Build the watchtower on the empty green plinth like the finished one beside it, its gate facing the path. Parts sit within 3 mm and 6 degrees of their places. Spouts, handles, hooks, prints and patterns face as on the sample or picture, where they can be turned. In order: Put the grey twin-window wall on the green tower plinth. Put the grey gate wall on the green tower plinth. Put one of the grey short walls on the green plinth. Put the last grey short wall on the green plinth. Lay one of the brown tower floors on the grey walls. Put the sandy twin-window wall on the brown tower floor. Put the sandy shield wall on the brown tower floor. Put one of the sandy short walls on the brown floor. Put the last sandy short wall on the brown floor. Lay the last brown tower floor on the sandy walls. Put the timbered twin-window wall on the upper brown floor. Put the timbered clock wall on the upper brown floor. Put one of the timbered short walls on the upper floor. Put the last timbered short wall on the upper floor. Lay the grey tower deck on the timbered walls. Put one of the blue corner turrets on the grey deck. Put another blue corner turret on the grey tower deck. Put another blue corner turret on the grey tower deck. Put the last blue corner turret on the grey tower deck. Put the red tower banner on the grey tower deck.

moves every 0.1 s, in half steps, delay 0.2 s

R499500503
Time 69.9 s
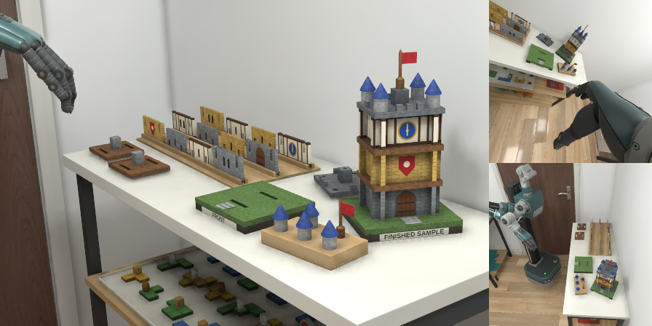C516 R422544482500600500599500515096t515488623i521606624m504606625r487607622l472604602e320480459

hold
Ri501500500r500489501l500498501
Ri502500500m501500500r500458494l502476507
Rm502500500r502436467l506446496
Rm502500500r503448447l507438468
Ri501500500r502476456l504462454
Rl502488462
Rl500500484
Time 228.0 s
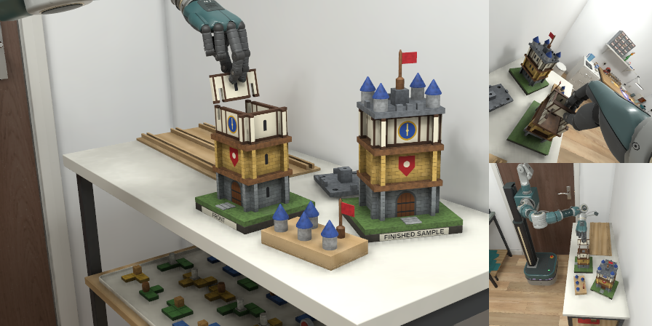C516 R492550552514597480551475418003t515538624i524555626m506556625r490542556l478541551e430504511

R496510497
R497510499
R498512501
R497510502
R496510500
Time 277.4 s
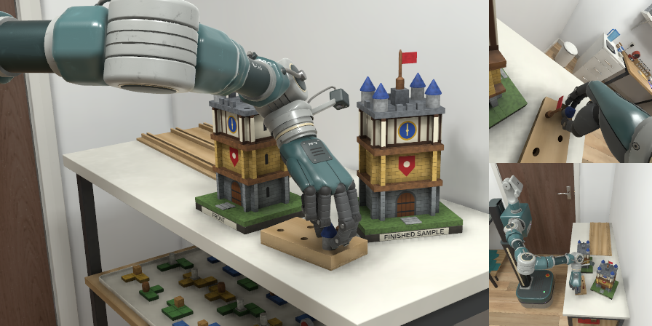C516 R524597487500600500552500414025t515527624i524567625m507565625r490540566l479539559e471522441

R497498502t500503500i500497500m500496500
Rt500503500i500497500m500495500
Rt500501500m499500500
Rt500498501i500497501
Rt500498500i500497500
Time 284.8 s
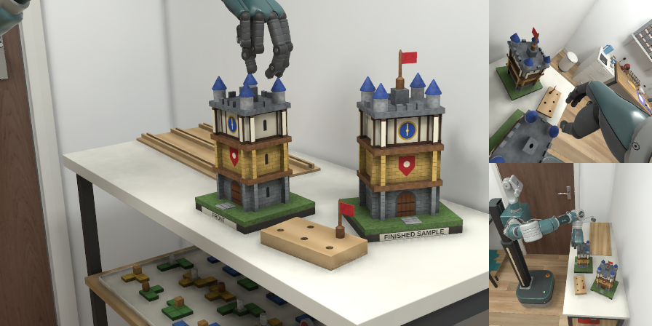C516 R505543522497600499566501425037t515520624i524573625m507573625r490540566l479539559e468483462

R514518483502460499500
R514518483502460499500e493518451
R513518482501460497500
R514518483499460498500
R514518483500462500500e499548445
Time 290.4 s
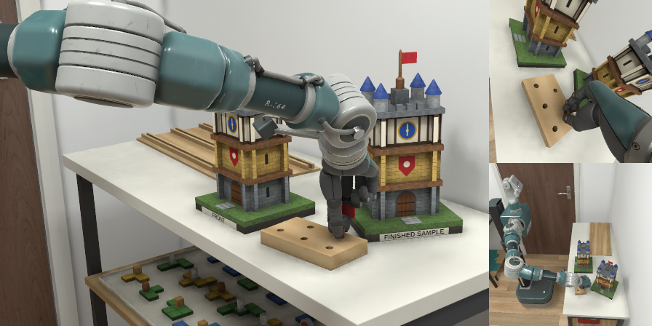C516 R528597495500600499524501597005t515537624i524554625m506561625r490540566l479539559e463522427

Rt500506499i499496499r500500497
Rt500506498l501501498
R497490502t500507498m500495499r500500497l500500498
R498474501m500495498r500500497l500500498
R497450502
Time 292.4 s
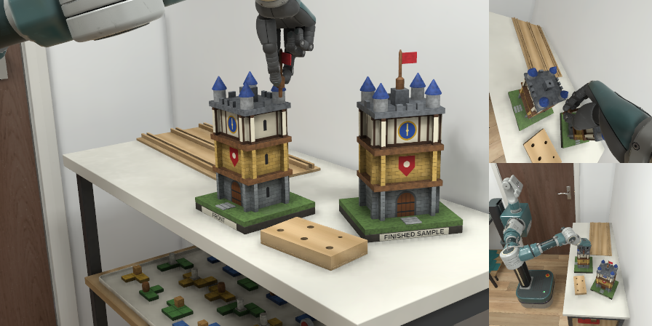C516 R508544526500600500534500594003t515538624i523553625m506560625r490542557l478541552e463504431

R464502550e509482529
R479518528e507496517
R490520510e505506504
R495512503
hold
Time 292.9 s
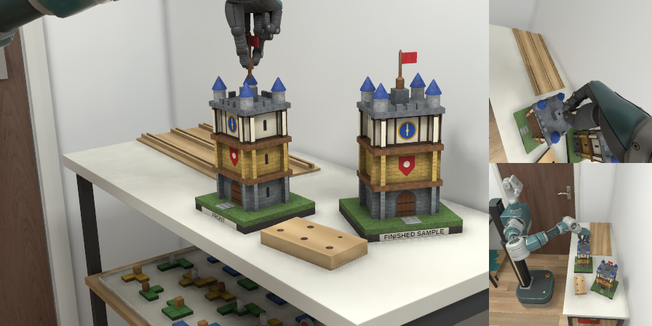C516 R497542542500600500536500593003t515538624i523553625m506560625r490542557l478541552e466497441

hold
hold
R496498500498502497500
R494498501493502492500
R492500502493500492500
R494504501
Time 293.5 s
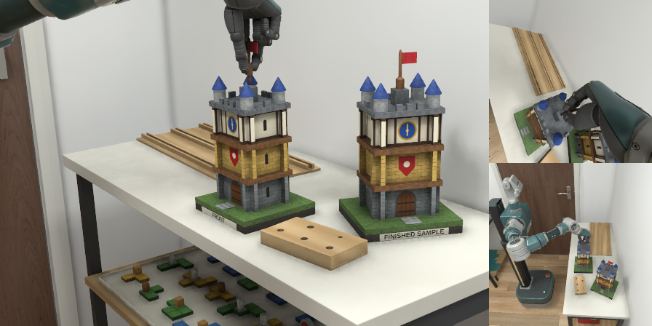C516 R497543542501600499537500593003t515538624i523553625m506560625r490542557l478541552e466496441

R496508500499500498500
R497510499
R497510502
R497508502t499507498i500498499m500495498r500501499
R496510500
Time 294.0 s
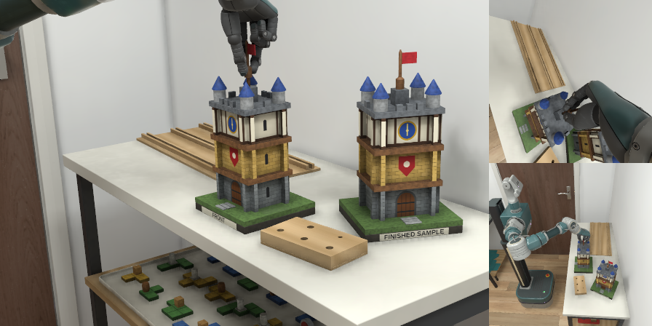C516 R497545542504600497537502593003t515538624i523553625m506560625r490542557l478541552e466496442

R497510499
R499512498
R500512500t499509497m500494497
R500512500t500510496m500493497l500501499
R497512499i499498499r500501499
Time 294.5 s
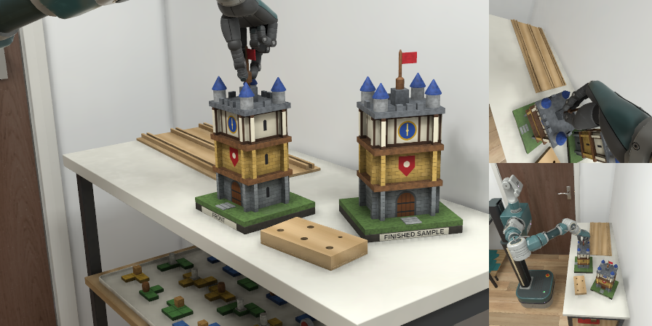C516 R497547542504600497537501593003t515538624i524552625m506560625r490542557l478541552e467497441

R497510499
hold
hold
R498502501t500505499i500499500m500496499
R498500501t500501500i501500500m500499500
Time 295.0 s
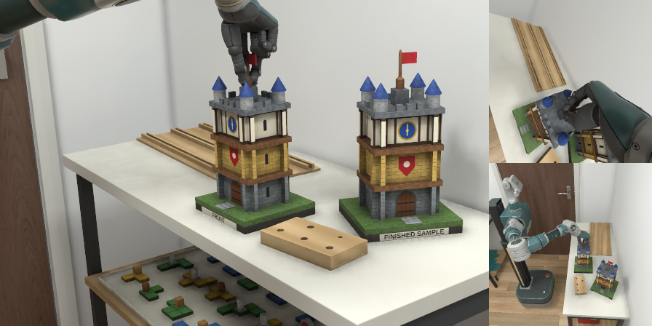C516 R497548542504600497537501593004t515538624i524553625m507560625r490543556l478542551e467498441

Rt500499500i500501500m500501500
R497500499t500499500i500502500m500502500
Rt500498500i500503500m500503500
Rt500497500i500504500m500503500
Rt500491500i501514501m500509500r500498504l501498502
R498496501t500490500i499515500m500509500l500499503
R498484501m500505500r500498507l501498505
R496466500i499504500m500499500l500499503
R496446500t500498500
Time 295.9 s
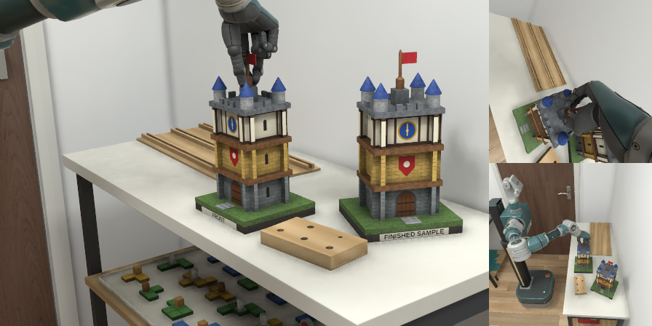C516 R497548542504600497537502593026t515528624i524567625m507571625r490541559l478541553e467497441

R497430502r500500502l500500502e491474505
R494424501r500500502l500500503
R487424498l500500502
R468438492r500500502l500500502
R449452487
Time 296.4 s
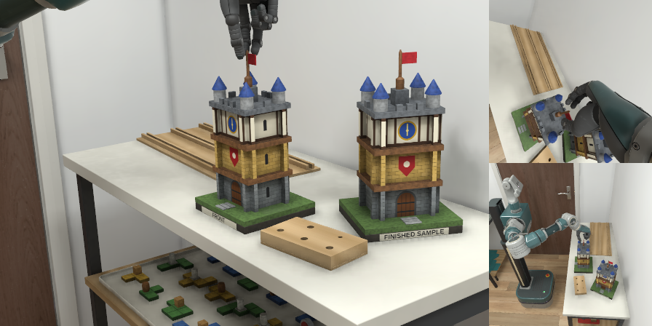C516 R496533542504600497537501593028t515525624i523569625m507569625r490540565l478540558e465492442

R436470483
R433480482l501499501e483492477
R446490485
R462494489
R479498496
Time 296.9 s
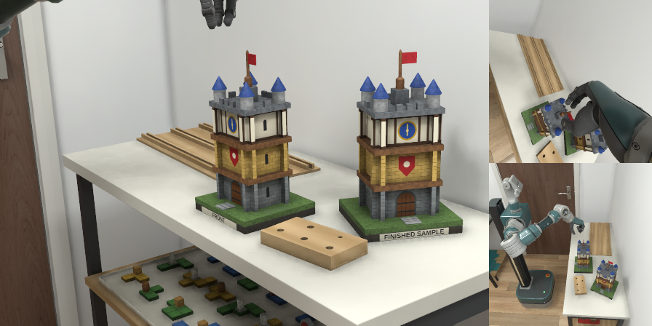C516 R483524538504600497537501593028t515525624i523569625m507569625r490540566l479539560e461489437

hold
hold
hold
hold
hold
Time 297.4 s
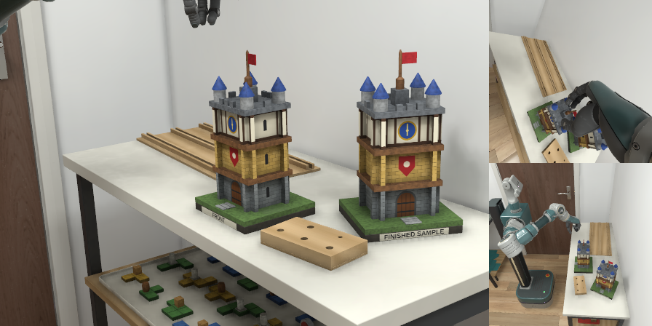C516 R480523537504600497537501593028t515525624i523569625m507569625r490540566l479539560e460490436

hold
hold
hold
hold
hold
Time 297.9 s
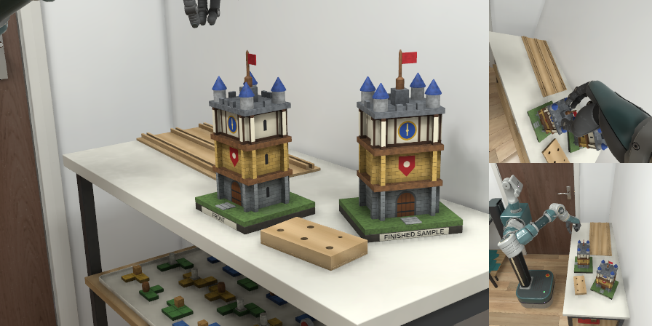C516 R480523537504600497537502593028t515525624i523569625m507569625r490540566l479539560e460490436

done
